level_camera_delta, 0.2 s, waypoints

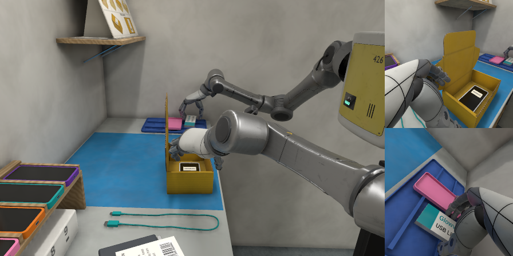R 11 424 1318, 2 99 15, -99 0 11, 58, tips 13 14 134, 25 88 136, 6 88 135, -11 89 131. L 32 315 649, 14 80 59, 89 15 -42, 91, tips 10 2 134, 25 -105 135, 7 -105 135, -12 -105 131. Base. Camera 1316, 1 34 94, 100 -3 0

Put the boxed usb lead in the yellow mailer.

R500509501500500500501t500499500i500500500m500501500r500501500 L500500500500500500501t500500500i500500500m500500500r500501500 B500500500
